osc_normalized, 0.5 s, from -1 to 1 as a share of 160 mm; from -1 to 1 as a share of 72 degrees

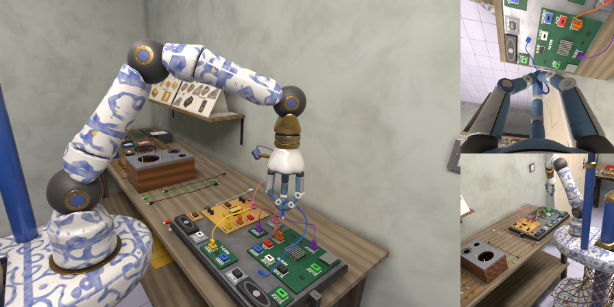R 475 -262 257, -3 -8 -100, 94 -34 0, 2, tips 0 -9 147, 10 3 147, -6 4 146. Base. Camera 17 -637 588, 57 75 -33, 80 -60 2

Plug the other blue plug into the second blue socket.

[0.104, -0.133, -0.248, 0.051, 0.012, 0.524, 1.00, 0.000, 0.000, 0.000, 0.000, 0.000, 0.000, 0.000, 0.000, 0.000, 0.000, 0.000, 0.000]
